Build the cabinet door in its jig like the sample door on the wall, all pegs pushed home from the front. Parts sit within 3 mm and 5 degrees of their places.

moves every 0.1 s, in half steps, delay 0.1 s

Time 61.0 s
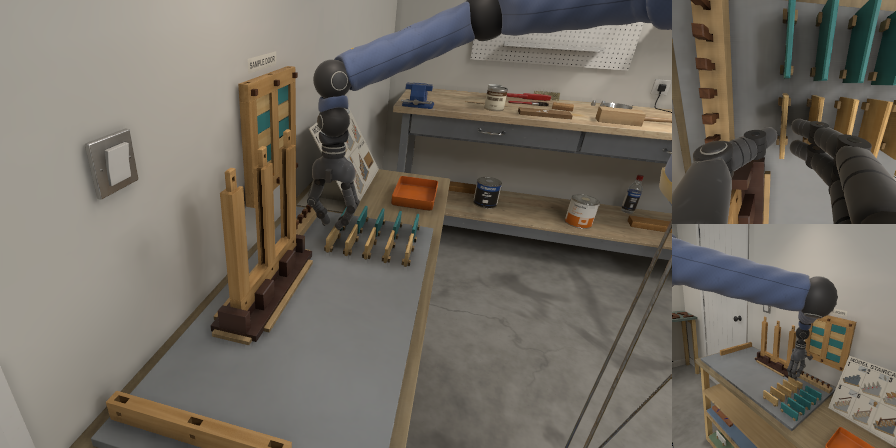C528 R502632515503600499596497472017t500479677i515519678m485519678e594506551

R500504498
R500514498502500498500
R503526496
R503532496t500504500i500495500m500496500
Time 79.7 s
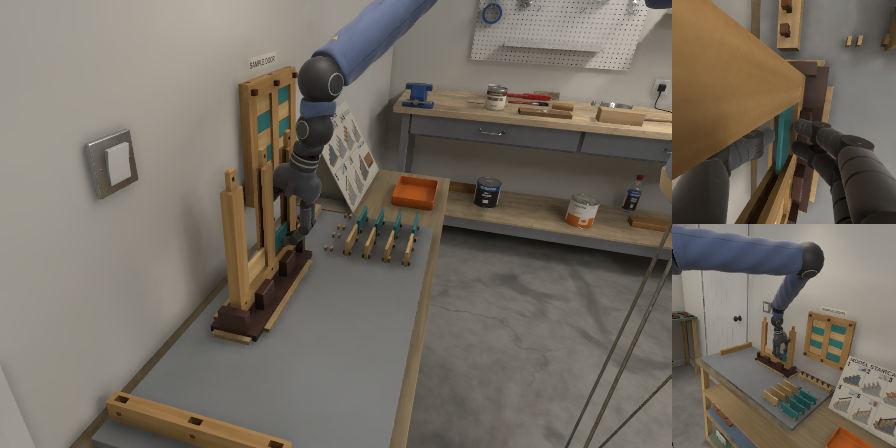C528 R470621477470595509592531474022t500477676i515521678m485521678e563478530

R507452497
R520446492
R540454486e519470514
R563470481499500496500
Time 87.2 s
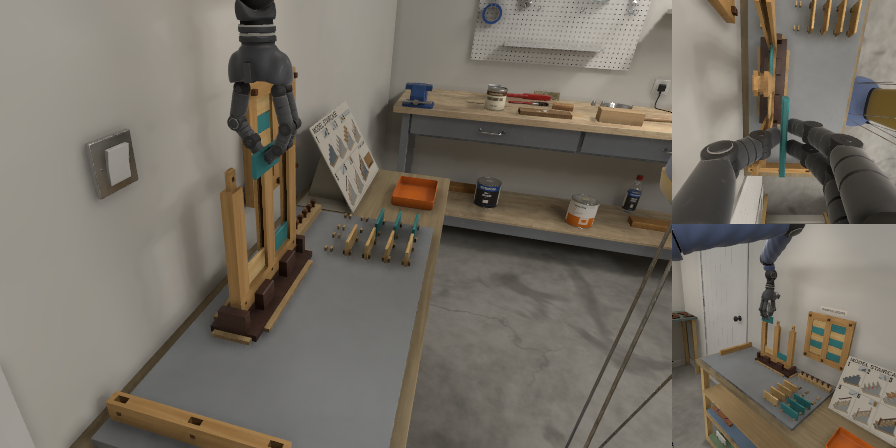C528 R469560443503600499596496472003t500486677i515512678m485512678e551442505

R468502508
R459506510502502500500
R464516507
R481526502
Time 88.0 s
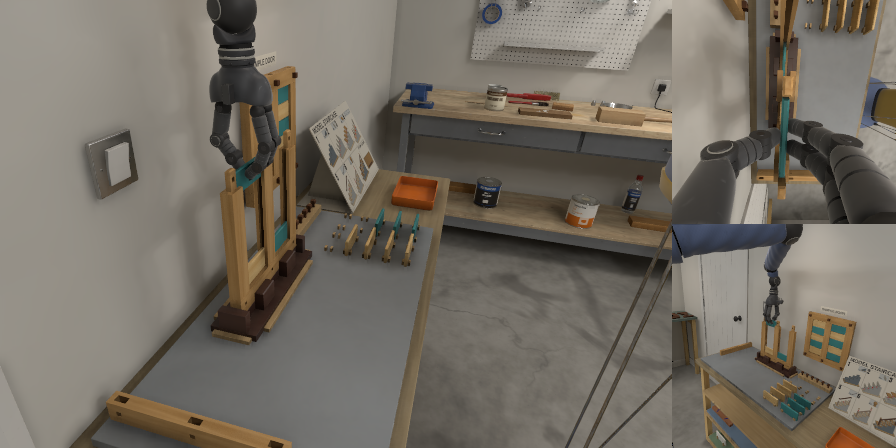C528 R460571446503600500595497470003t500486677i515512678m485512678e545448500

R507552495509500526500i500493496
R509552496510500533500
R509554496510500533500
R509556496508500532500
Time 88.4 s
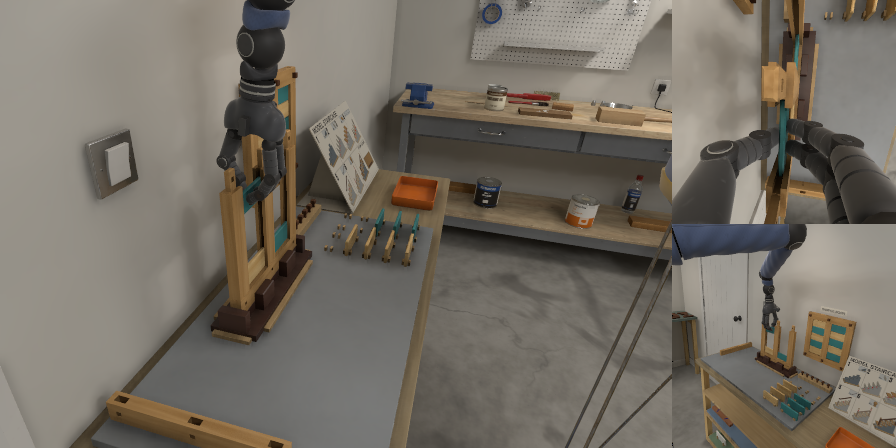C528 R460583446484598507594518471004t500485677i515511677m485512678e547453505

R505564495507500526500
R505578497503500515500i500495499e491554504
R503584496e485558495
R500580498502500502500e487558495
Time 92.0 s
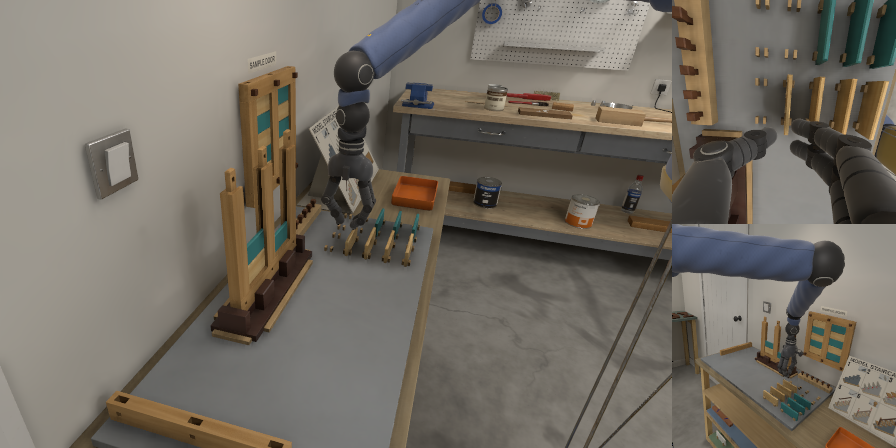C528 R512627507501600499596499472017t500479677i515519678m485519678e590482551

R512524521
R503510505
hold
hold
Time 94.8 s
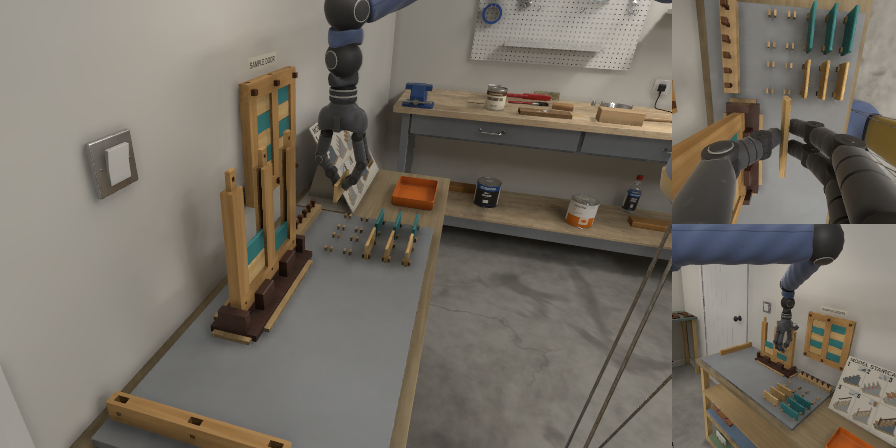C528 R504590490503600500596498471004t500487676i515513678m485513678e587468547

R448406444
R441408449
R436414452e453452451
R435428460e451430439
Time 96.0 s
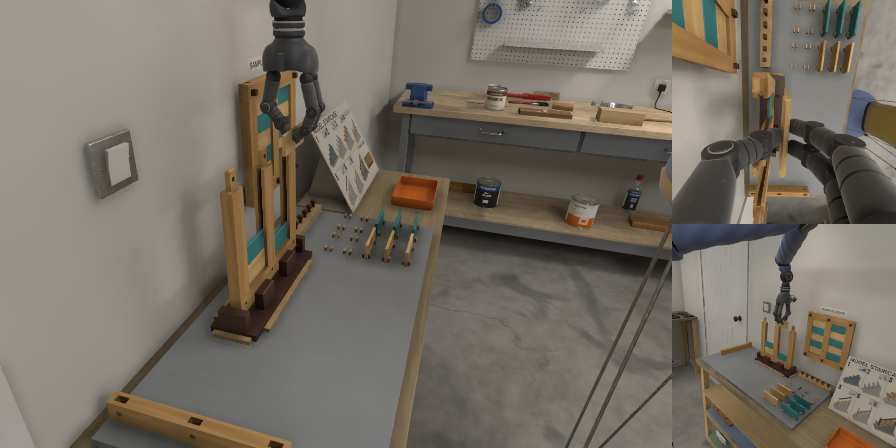C528 R479560474503600500596497471004t500487676i515513678m485513678e567441524

R488498500
R474500505498500500500
R461504510498500498500
R457510511498500498500
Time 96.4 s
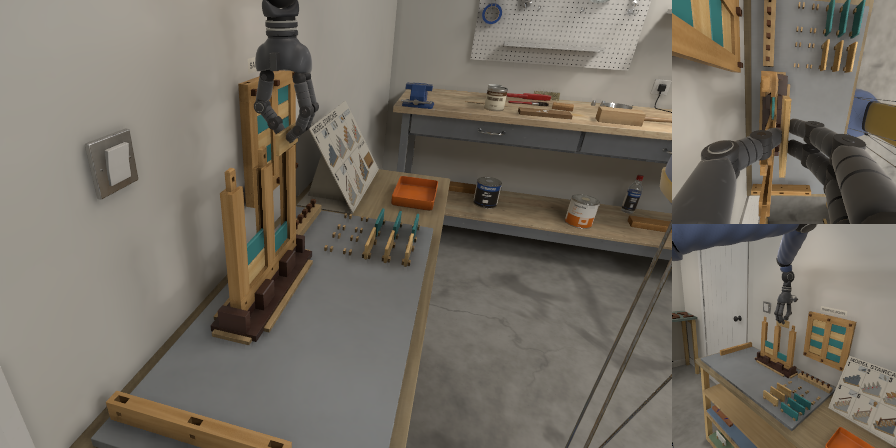C528 R476561475503600499596496472004t500487676i515513678m485513678e566442523

R470522506
R489530502
R500538500
R504546499502500502500e490528500
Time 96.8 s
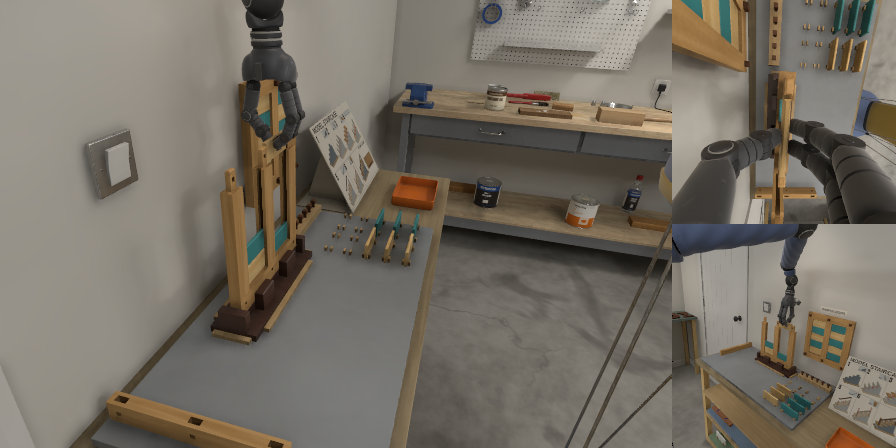C528 R469566477505600498596495472004t500487676i515513678m485513678e561446519

R505552497504500511500
R505552495506500522500
R507554495508500530500
R509552496509500535500
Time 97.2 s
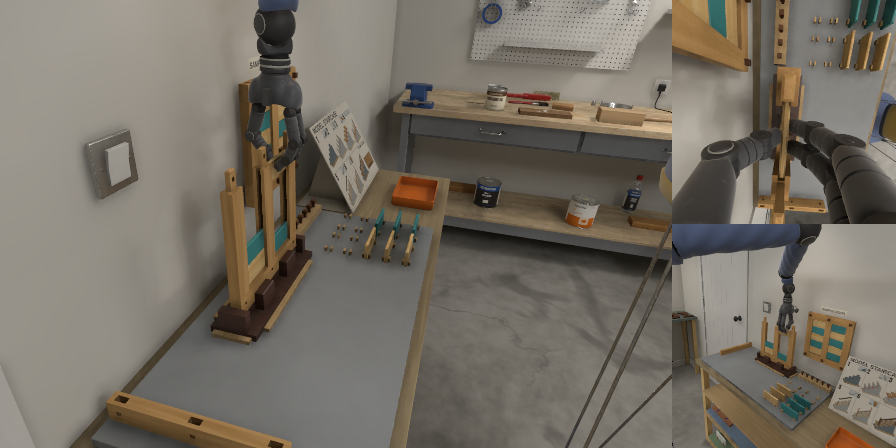C528 R469579477495600501596505472004t500487676i515513678m485513678e562451523

R509552494510500533500
R508558493508502530500e519538528
R503572495506500520500
R503582496504500511500i500496499
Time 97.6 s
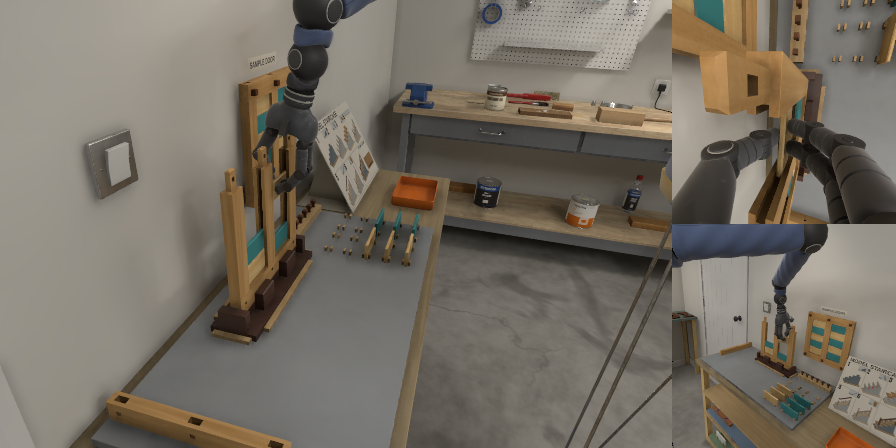C528 R470591477473596508592528472004t500486677i515513677m485513678e567458530

R502584498
R502572498t500506497i500497499m500496498
R502546498t500502499i500499499m500499499e492534498
R503524496t500499500i500501500m500501500e495514497
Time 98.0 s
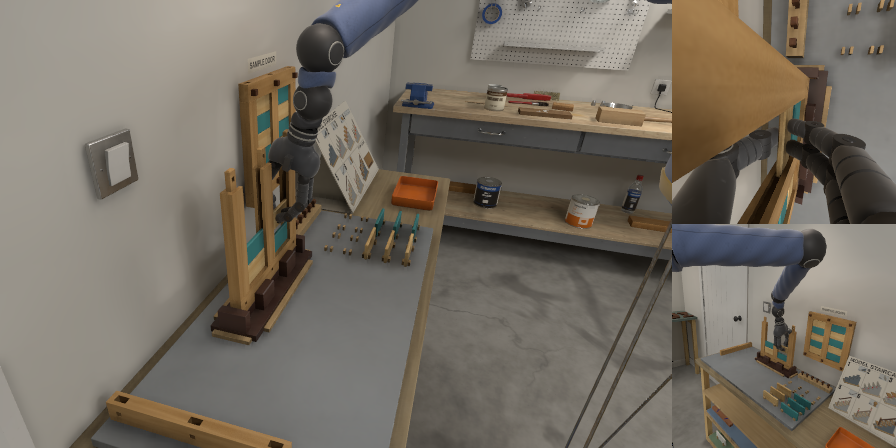C528 R470609477471595509591530473005t500485677i515513677m485513678e565469530

Rt500498500i500502500m500502500e498510500
R503500496t500497500i500503500m500503500
Rt500496500i500504500m500504500
Rt500494499i500506500m500506500
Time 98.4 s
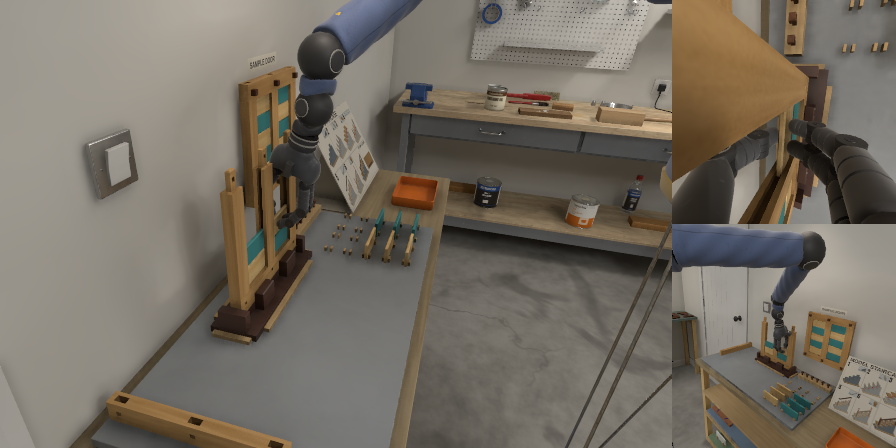C528 R470611477470595509591531473010t500482677i515515677m485515677e564471530

hold
Rt500497500i500504501m500504501
R501494496t500499500
R501484496
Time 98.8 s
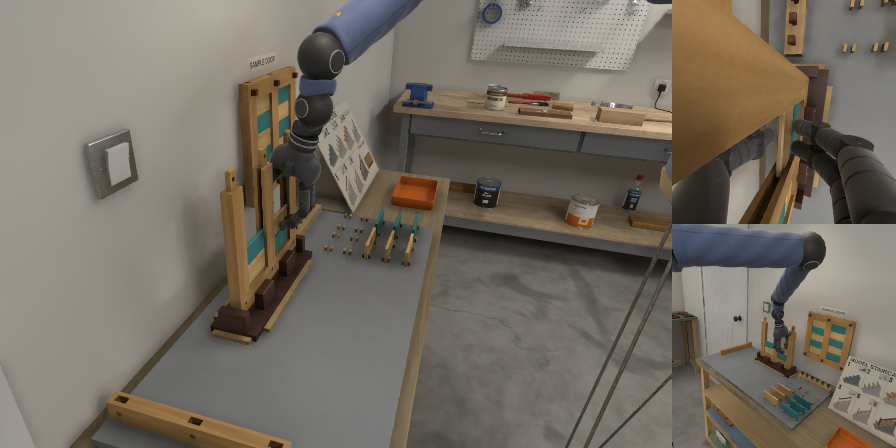C528 R470611477470595509591531473021t500477677i515521678m485521678e564471530

R503472496
R507456497
R516446493
R537450487498500498500e520470512
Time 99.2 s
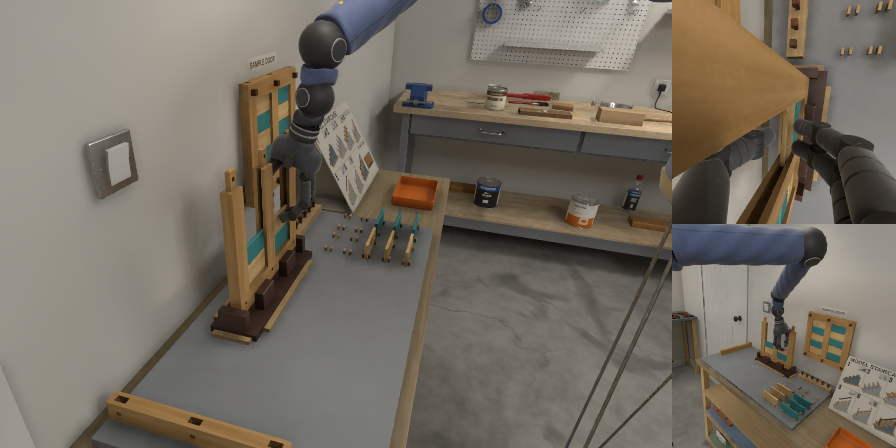C528 R471604477470595509591531473022t500477676i515521678m485521678e566468531

R561466480499500496500e521478515
R583484476498500489500e521490517
R595504485495500483500i500499500m500499500e524500521
R592526509494500480500t500503499i500497499m500496499e529512527
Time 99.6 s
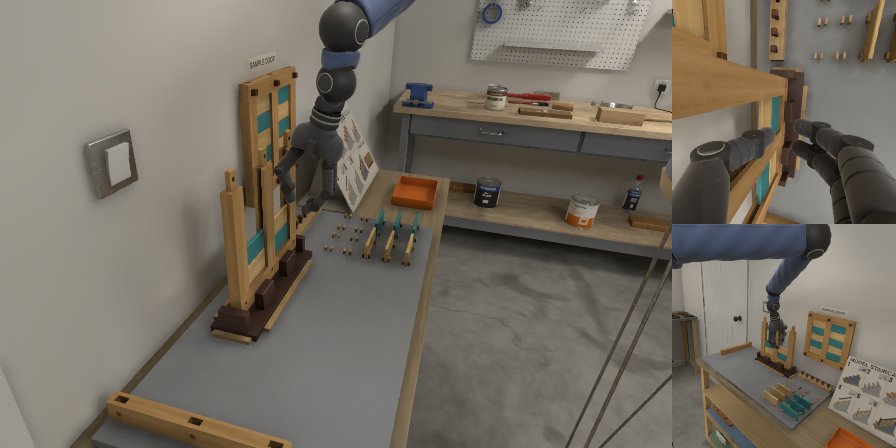C528 R485599473475597507592526472022t500477676i515521678m485521678e571462534

R585542534494500480500t500500501i500499500m500499500e541538539
R576550557495500483500t500503499i500498499m500497499e556562553
R571554570497500485500t500500501i500499500m500499500e561558552
R570556576497500487500t500502500e560544545
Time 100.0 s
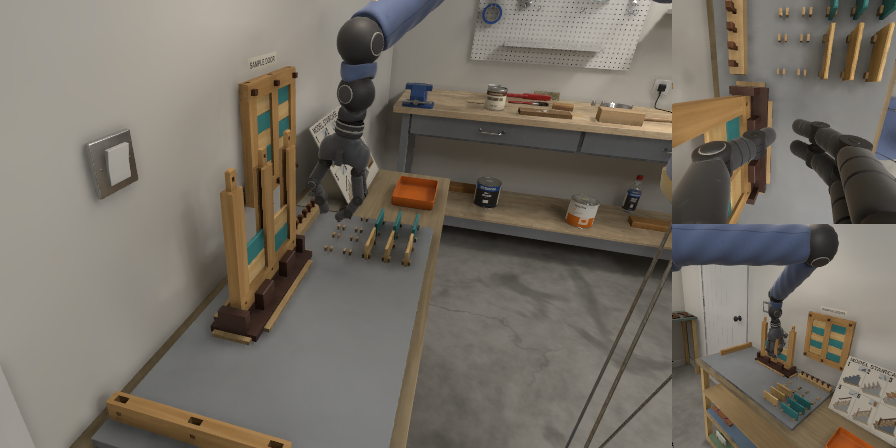C528 R503608482487599504595513472018t500479676i515520678m485519678e580469543

R568554574497500487500t500504499i500497499m500497499e555532538
R569554572497500487500t500501500i500500501m500501500e552528533
R565554569497500487500t500499500e551538531
R557554561498500489500i500501501
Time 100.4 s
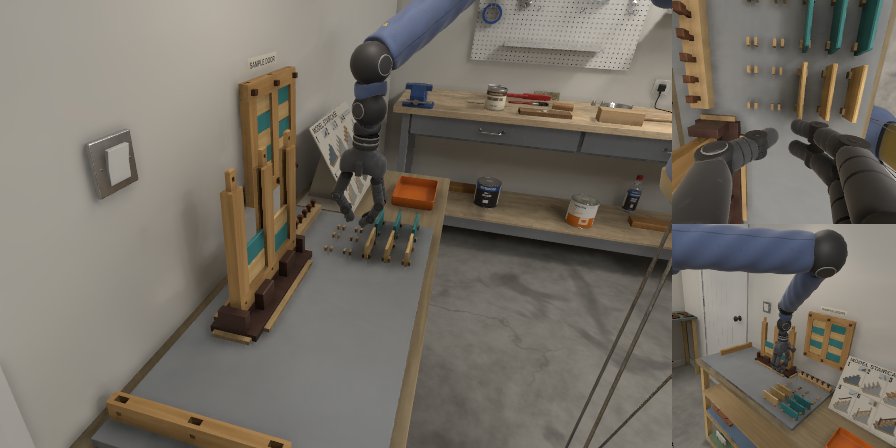C528 R518621498497600500596503472014t500481676i515518678m485518677e592476551

R547552549500500492500e536554522
R529538528499500494500
R512524511
R502506500
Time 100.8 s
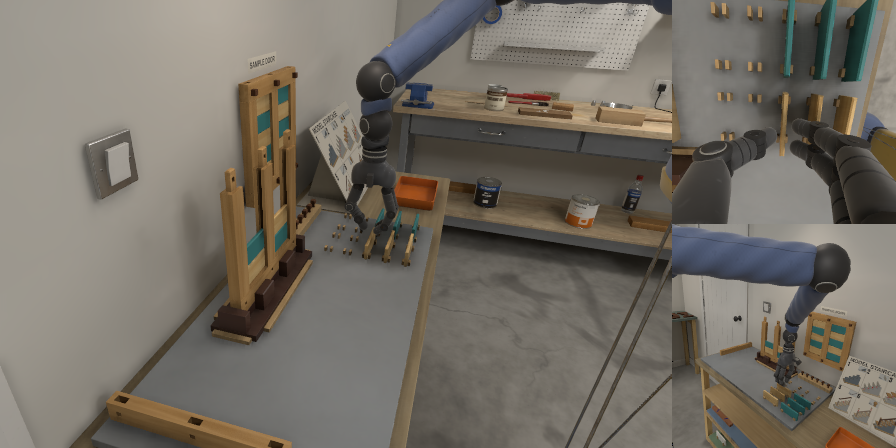C528 R526631508503600499596497472017t500479676i515519679m485519678e601485556

hold
hold
hold
R500506498
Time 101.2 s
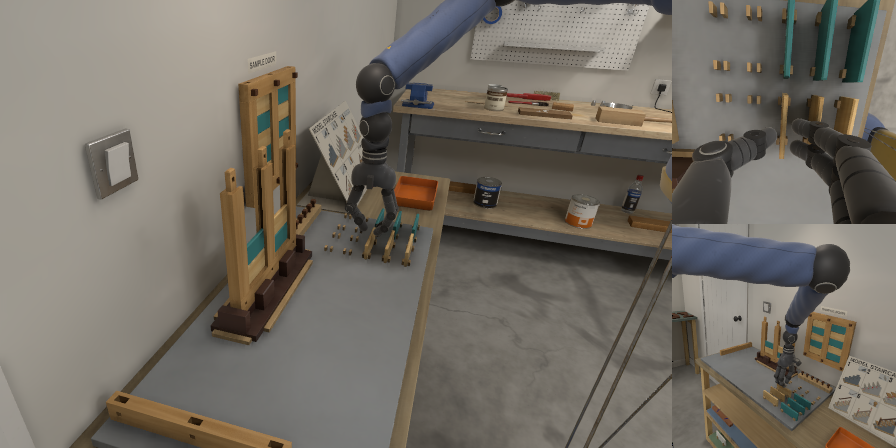C528 R527632508503600499596497471017t500479676i515519679m485519678e601486556

R500514498
R500524498
R502532498t500504500i500495499m500497500
R503530496t500505500i500494499m500496500
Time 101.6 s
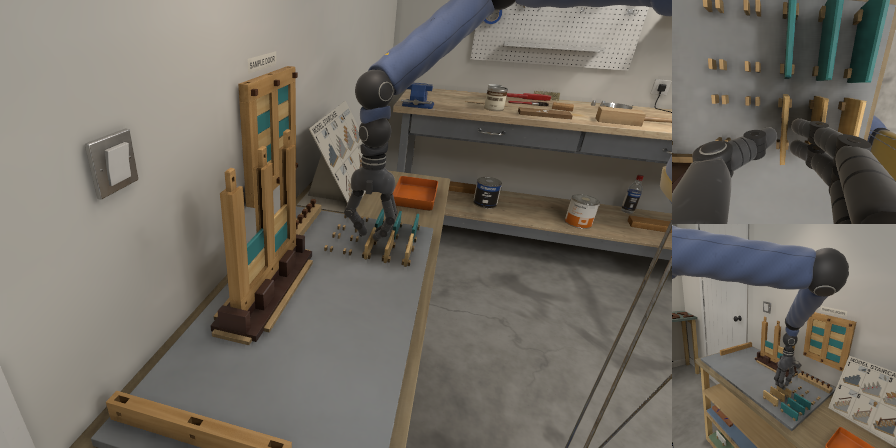C528 R526637508503600499596497471017t500479676i515519679m485519678e600488556

R503520496m500496500
R501510496t500505500i500495500m500496500
Rt500505500i500496500m500496500
R500496498t500502500i500501500m500496500
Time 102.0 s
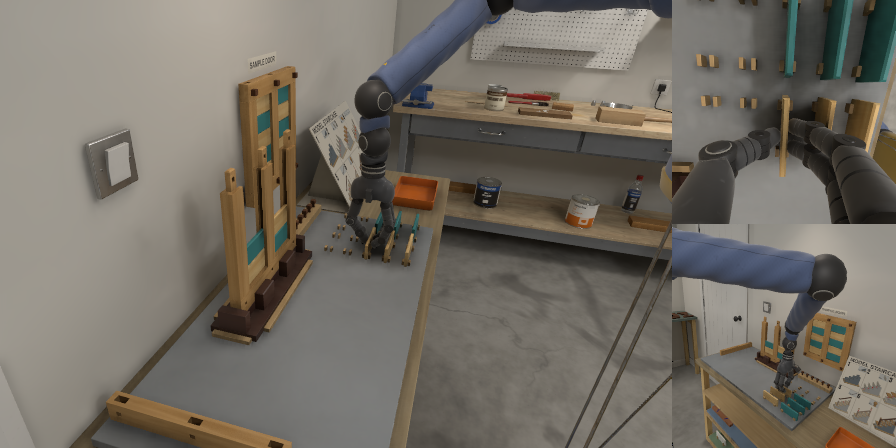C528 R527641508503600499596497471006t500485677i515513678m485514678e598491555

Ri500499500m500499500
R502494498t500504498i500496499m500498499
R502486498t500507497i500493498m500496498
R501472496t500508496i500493497m500495497
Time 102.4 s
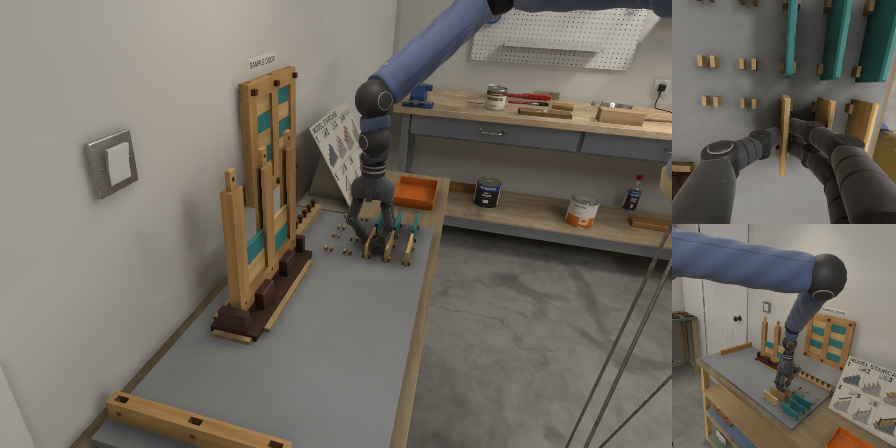C528 R527640508503600499596497471005t500486677i515513678m485514678e599491555

R497450493m500495498e504474503
R492430488t500508497m500495498e502464502
R483418472
R470416457
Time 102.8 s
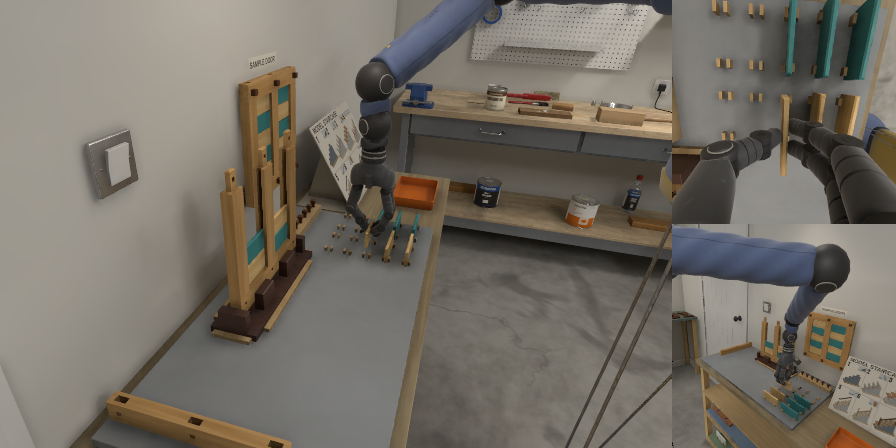C528 R525629506502600499596497471004t500487676i515512678m485513678e600486556

R457414442
R450416434e445460468
R449418430e444458466
R449418430e446460464
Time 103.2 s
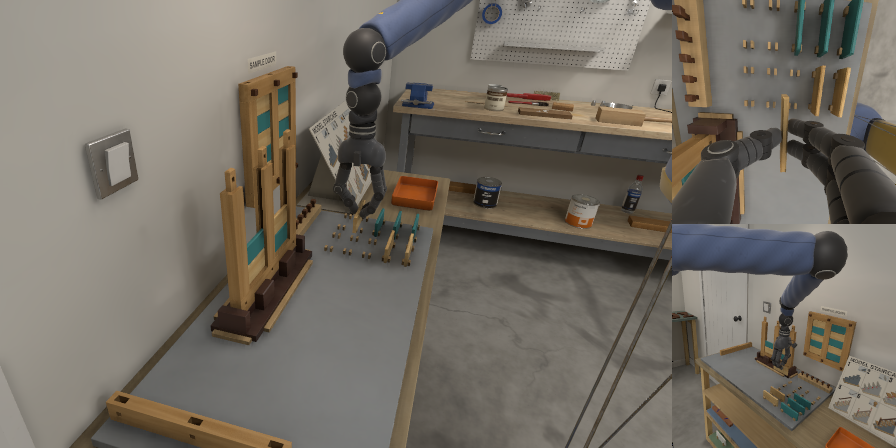C528 R516611494502600499596497471004t500487676i515512678m485513678e593477552

R449420430
R447420430
R448422428
R446424425
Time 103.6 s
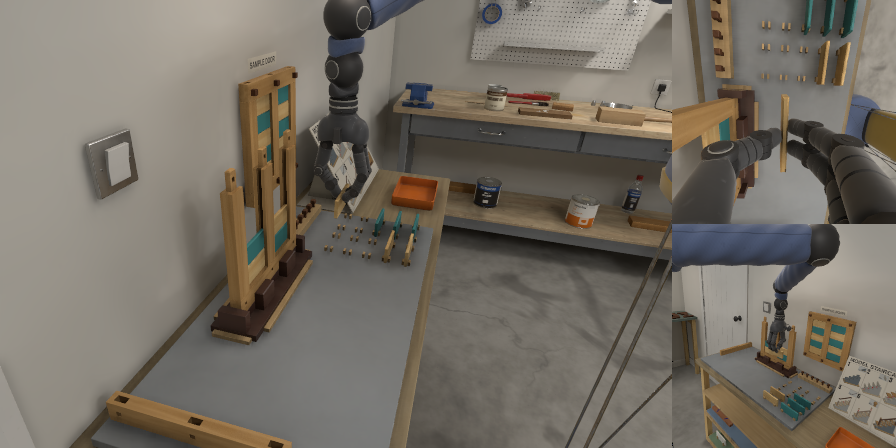C528 R504594480503600499596497471004t500487676i515512678m485513678e581468543

R444426425e444462447
R442428425e441452439
R443428421e441434429
R443430421e442440425
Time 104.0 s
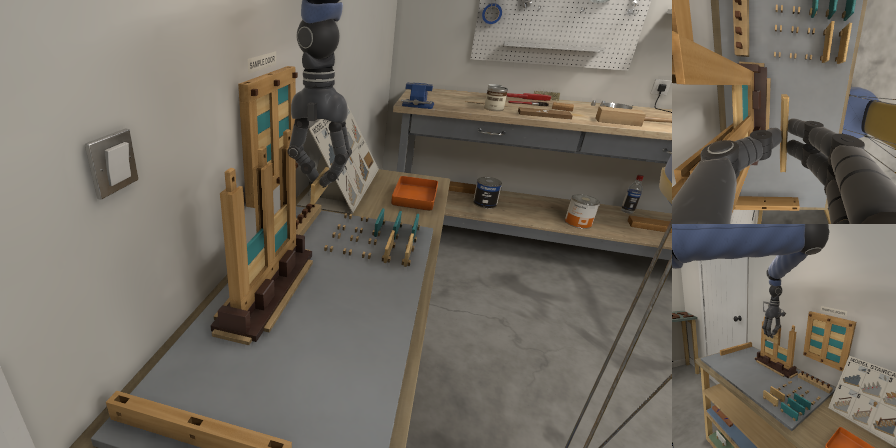C528 R492579464503600499596497471004t500487676i515512678m485513678e568459532

R443432423e447458430
R442440427e450456424
R439448438e455448421
R442460453e463464433
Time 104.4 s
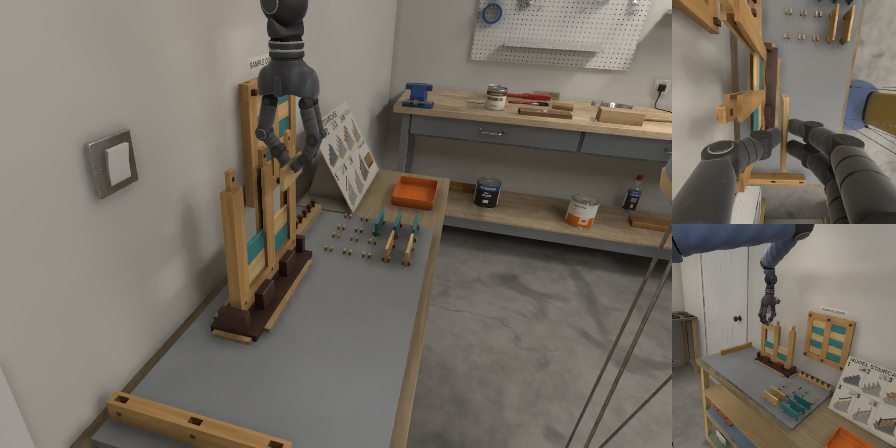C528 R480567449503600499596497471003t500487676i515512678m485513678e557446515

R455472472
R471486490
R486492497
hold
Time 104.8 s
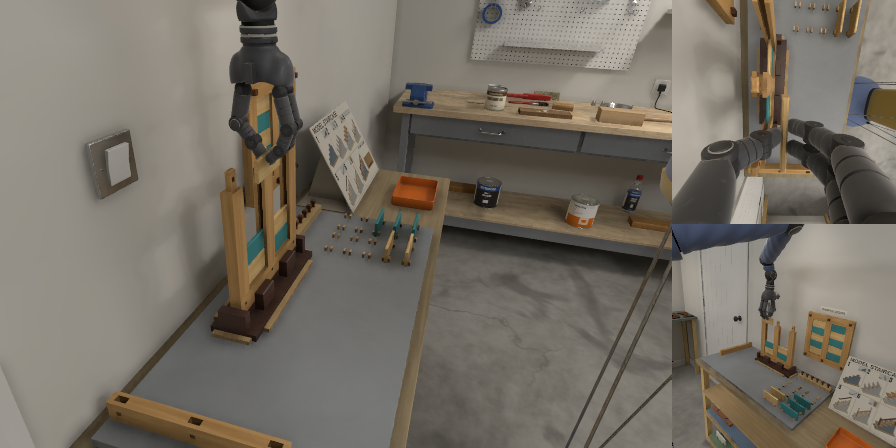C528 R469561443503600499596497471003t500487676i515512678m485513678e551440505

hold
hold
hold
hold
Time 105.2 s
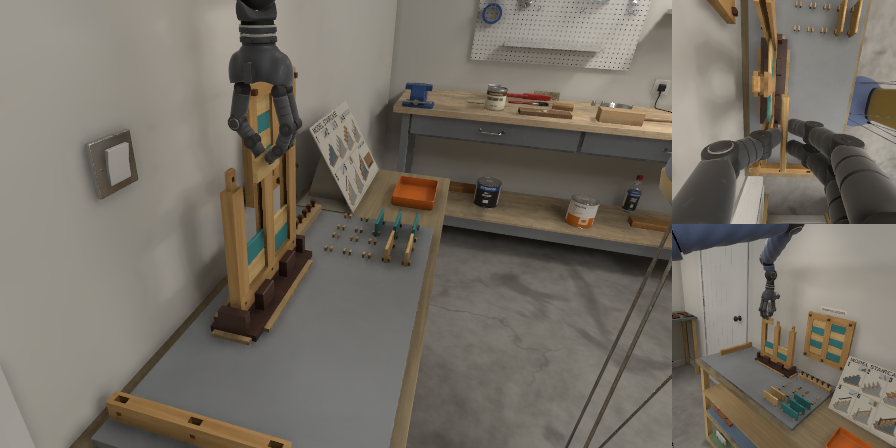C528 R469561443503600499596497471003t500487676i515512678m485513678e551440504

R487498501500502500500
R472498506500504498500
R460500508500504498500
R458506507500504498500
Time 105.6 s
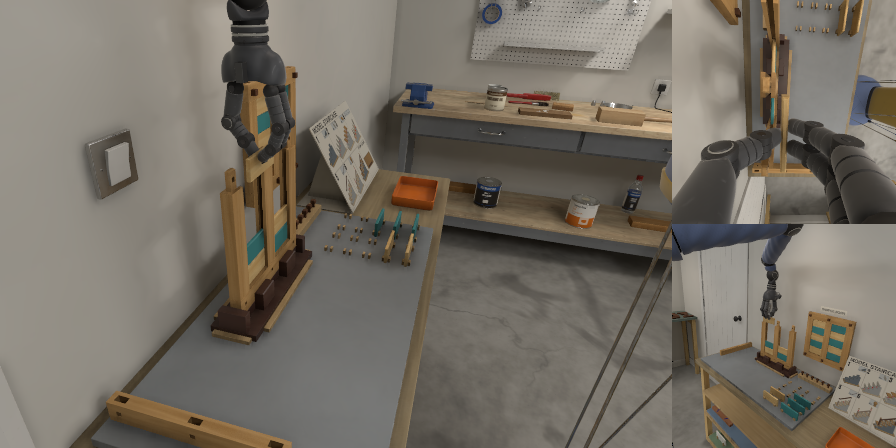C528 R465561444504600499595496470003t500487676i515512678m485513678e549441503

R471518504
R490528500
R500538500
R504546499502500502500
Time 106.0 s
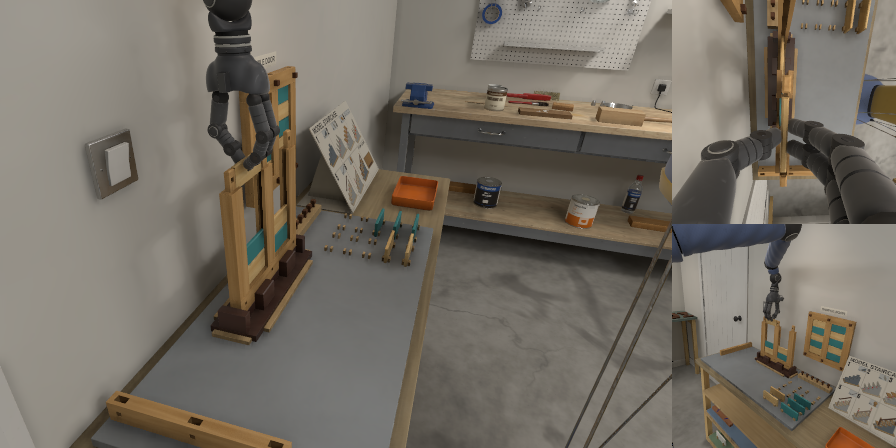C528 R459566445505600499595495468003t500487676i515512678m485513678e546445499

R505552497504500511500e498530512
R505552495506500522500e509524526
R507550495508500530500
R509552494510500533500
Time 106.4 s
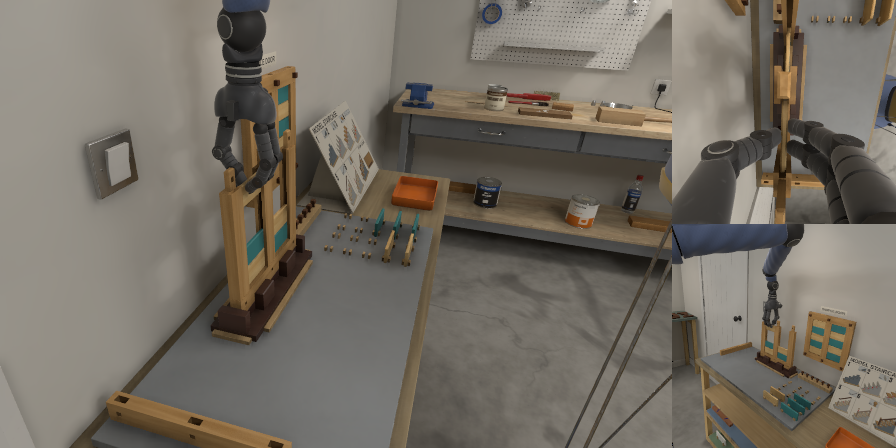C528 R460578445495600502595506468004t500487676i515512678m485513678e546450502

R509554496510500533500
R508556493508500530500
R505560495504500521500
R503560496502500511500t500506497i500496499m500496499e493538503
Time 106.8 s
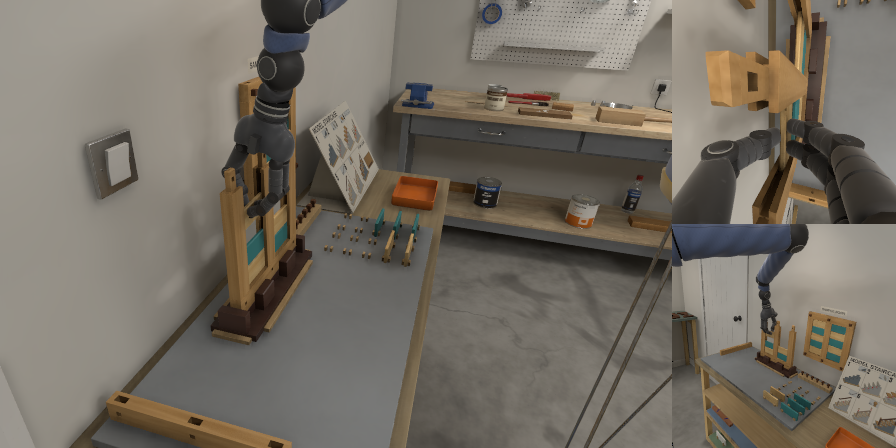C528 R460590445473596509591528470004t500486677i515512677m485513677e548456508

R502544498t500502499i500499500m500499500e491530496
R503524496t500499500i500501500m500501500
Rt500499500i500502500m500503500
R502500498t500498500i500504500m500504500
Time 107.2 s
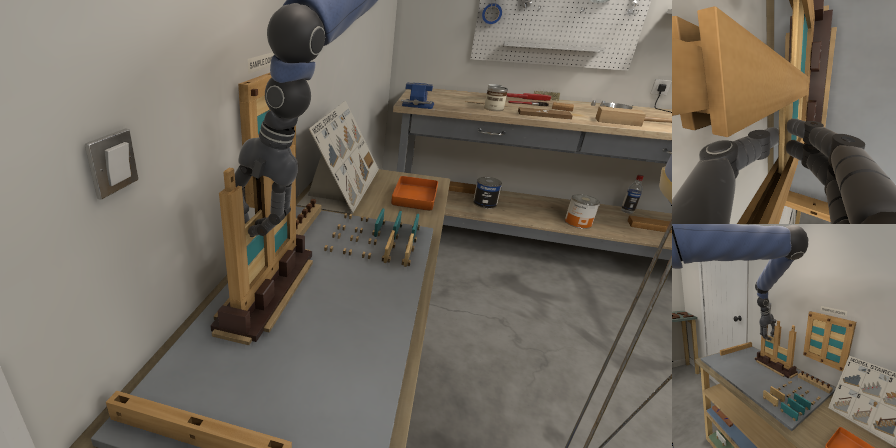C528 R461599445471595509590531470007t500484677i515513677m485514677e547462508

Rt500496499i500505500m500505500
Rt500493499i500507500m500506500
Rt500495500
Rt500497500i500504501m500503501
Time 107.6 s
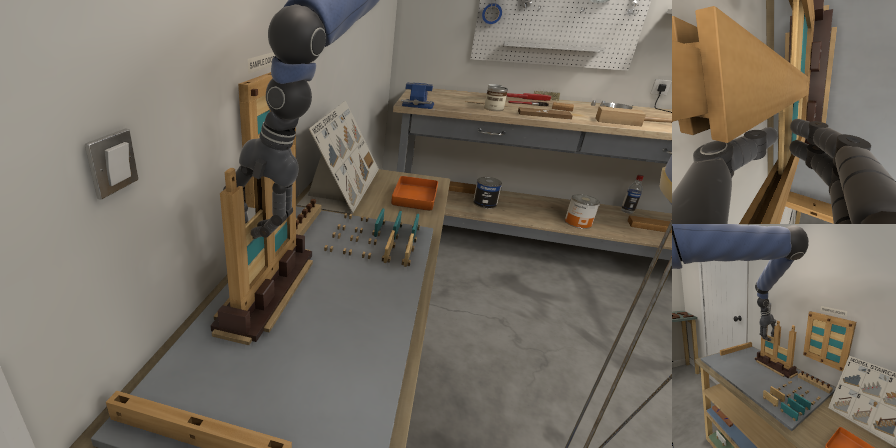C528 R461599445470595509590531470016t500480677i515517677m485519677e547462508

R502494498
R502484498
R503472496
R505456495
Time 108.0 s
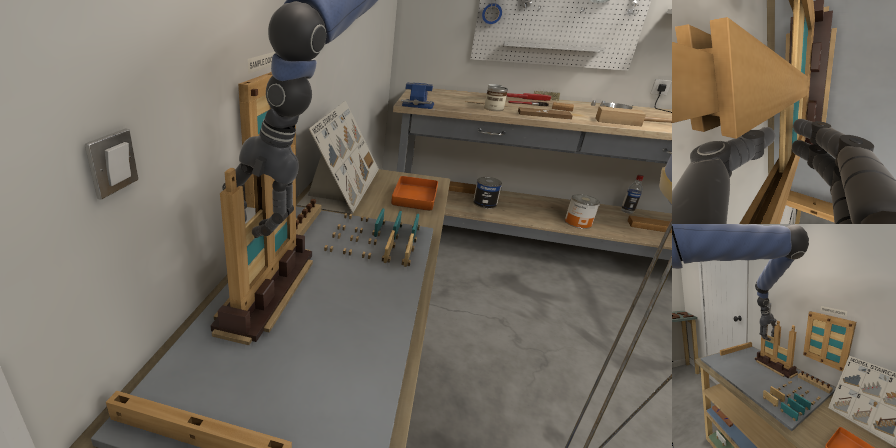C528 R461597445470595509590531470022t500477677i515521678m485522678e547462508

R516446491
R542450484500500498500e514468509
R568464479499500496500e518472514
R588488482496500489500e518488520
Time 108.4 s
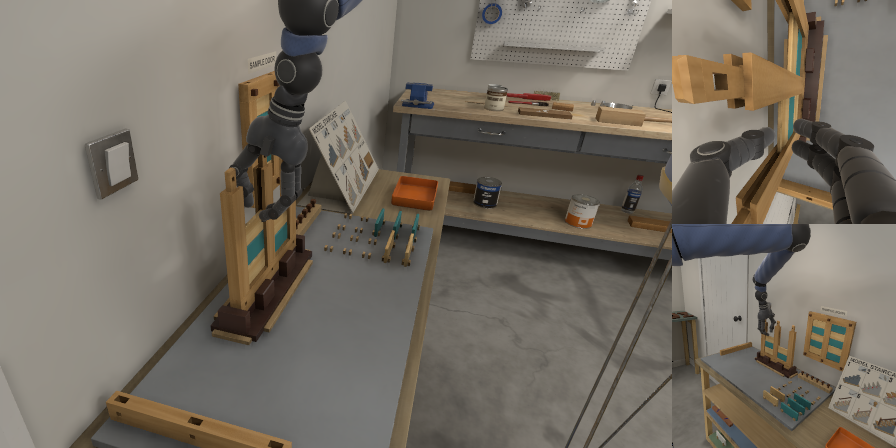C528 R467587443471595509590531470022t500477677i515521678m485522678e550455510

R595506493495500483500t500501500i500499500m500499500
R586524526495500483500t500504499i500497499m500497499
R573534560497500485500t500501500i500499500m500499500
R564540587497500487500t500503499i500497499m500497499e555526569
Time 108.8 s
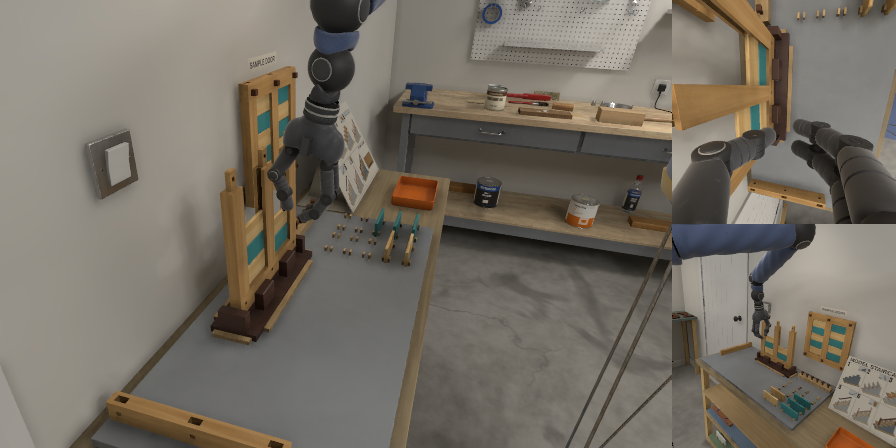C528 R486590446480598506593521469019t500479676i515520678m485520678e556454517

R559540600498498489500t500499500i500499500m500500501e563524572
R558538602498498491500t500503499i500498499m500498499e567526571
R556538602497500493500t500505499i500496499m500496499e570524568
R556540602499500494500t500506498m500495498
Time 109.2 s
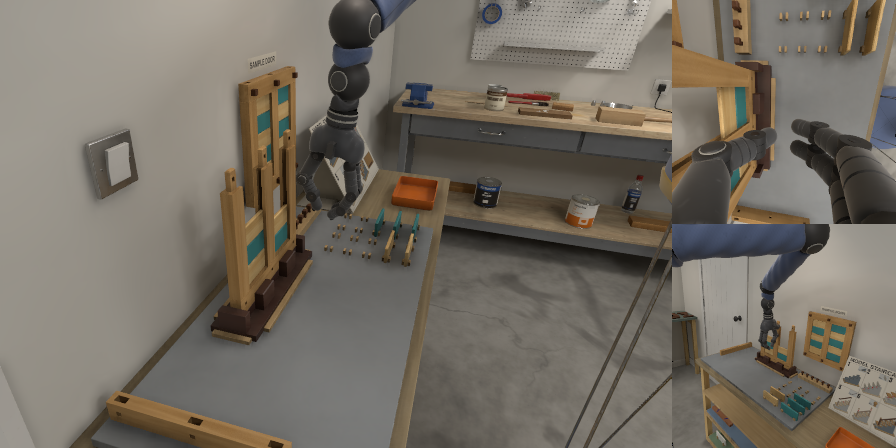C528 R498599468487599504594513469016t500480676i515518677m485519678e569458532

R554538603499498494500t500498501i500501501m500501501
R554540603499498494500
R556540602499500494500m500503501e581546560
R556540602500500492500e591578564
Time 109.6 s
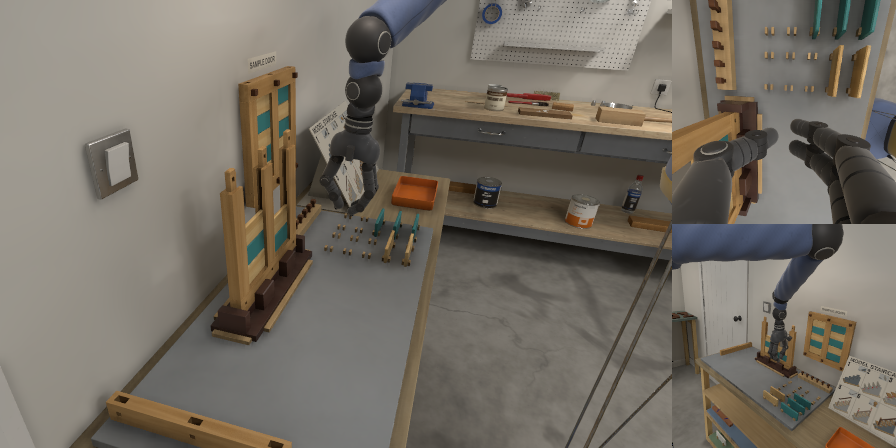C528 R510608491492600502595509470015t500480676i515518678m485518678e585464546

R556540602499500494500e589574555
R556540604499500494500e588566547
R554538601499498494500e580554537
R554538601499498494500e570534529
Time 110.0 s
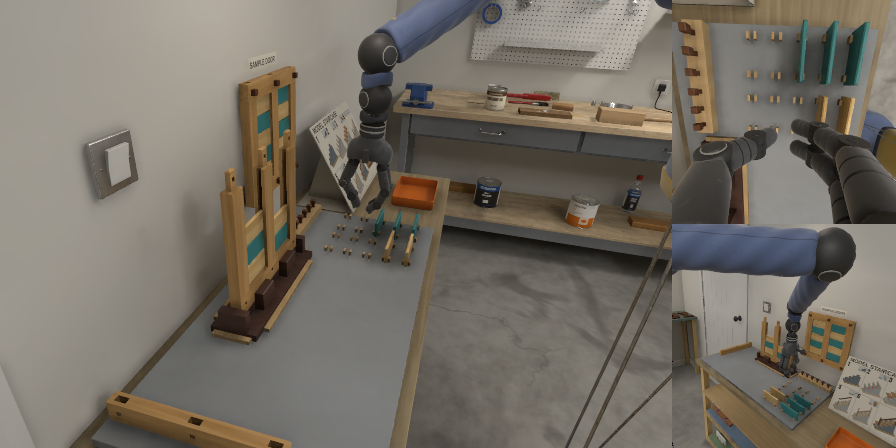C528 R523618513497600501595503470016t500480676i515518678m485519678e605478558

R553538599499500494500e559522522
R549542588499500494500e542522513
R540542572499498494500
R524534544
